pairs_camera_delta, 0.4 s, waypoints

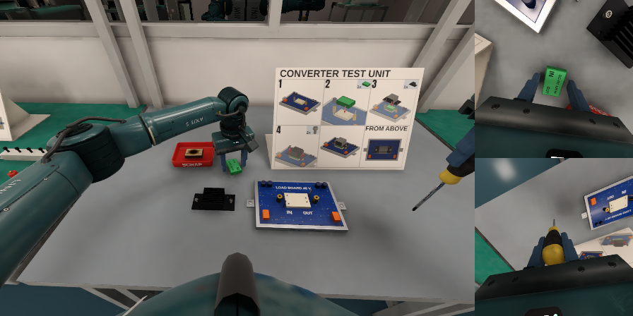R 393 3 325, 1 74 68, -98 -13 15, 29. L -12 21 602, 0 73 68, -94 23 -25, 54. Base. Head 0 43. Camera 1250, 0 -73 -68

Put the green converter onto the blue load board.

R: position x=+0 y=+0 z=+0 grip=-29 | L: position x=+0 y=+3 z=+3 rotation rx=+0.6 ry=+0.1 rz=+0.0 grip=-40 | base forward=+0 left=+0 turn_left=+0.0
